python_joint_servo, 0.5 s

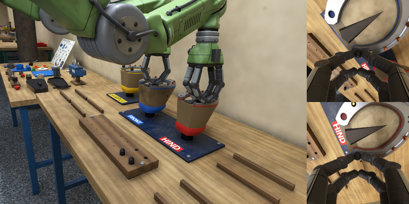R joints -8 7 33 73 108 154 137, 521 -160 165, -3 -10 -99, 96 -28 0, 11, tips 17 -14 146, 18 14 147, -18 7 144, -18 -7 144. L joints -16 2 49 56 61 -141 -141, 511 49 164, -7 -9 -99, 83 -56 -1, 11, tips 20 14 146, 18 -14 146, -18 -8 144, -18 7 144. Torso joints 817. Base. Camera 58 -527 346, 58 74 -33, 80 -60 6
right.servo_j([-0.143, 0.116, 0.584, 1.269, 1.891, 2.691, 2.388])
right.gripper.move(0.011)
right.move_thumb(0.017, -0.014, 0.146)
right.move_index(0.018, 0.014, 0.147)
right.move_middle(-0.018, 0.007, 0.144)
right.move_ring(-0.018, -0.007, 0.144)
left.servo_j([-0.275, 0.043, 0.855, 0.976, 1.071, -2.466, -2.464])
left.gripper.move(0.011)
left.move_thumb(0.020, 0.014, 0.146)
left.move_index(0.018, -0.014, 0.146)
left.move_middle(-0.018, -0.008, 0.144)
left.move_ring(-0.018, 0.007, 0.144)
torso.move(0.817)
base.move(0.000, 0.000, 0.000)

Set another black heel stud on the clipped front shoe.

right.servo_j([-0.141, 0.088, 0.653, 1.246, 1.852, 2.732, 2.304])
right.gripper.move(0.023)
right.move_thumb(0.018, -0.019, 0.146)
right.move_index(0.018, 0.019, 0.147)
right.move_middle(-0.018, 0.017, 0.146)
right.move_ring(-0.018, -0.017, 0.146)
left.servo_j([-0.278, 0.027, 0.899, 0.967, 1.100, -2.503, -2.433])
left.gripper.move(0.019)
left.move_thumb(0.020, 0.017, 0.146)
left.move_index(0.018, -0.018, 0.147)
left.move_middle(-0.018, -0.014, 0.145)
left.move_ring(-0.018, 0.014, 0.145)
